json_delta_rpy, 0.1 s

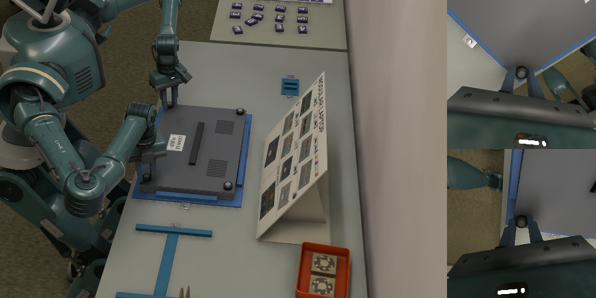R 310 -167 49, 0 0 -100, 91 42 0, 24. L 308 177 49, 0 0 -100, -77 -63 0, 24. Base. Camera 658 -1420 1220, -8 76 -64, 99 12 2

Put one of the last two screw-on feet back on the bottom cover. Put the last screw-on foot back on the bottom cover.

{"right": {"position": {"x": 0.1, "y": -0.1, "z": 0.0}, "rotation": {"roll": 0.4, "pitch": 0.3, "yaw": -2.6}, "grip": 0.20}, "left": {"rotation": {"roll": -0.1, "pitch": 0.1, "yaw": -2.6}, "grip": 0.20}}
